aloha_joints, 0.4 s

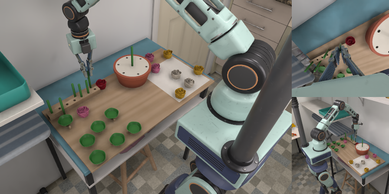R joints -14 52 3 80 -3 48 30, 596 155 906, 0 -1 -100, -20 -98 1, 8. Torso joints 428. Base. Camera -146 531 1586, 50 -49 -72, -67 -74 3
[-0.243, 0.913, 0.044, 1.396, -0.059, 0.836, 0.515, 0.06, 0.428, 0.000, 0.000, 0.000]

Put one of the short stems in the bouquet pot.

[-0.188, 0.809, 0.047, 1.436, -0.054, 0.901, 0.460, 0.00, 0.428, 0.000, 0.000, 0.000]
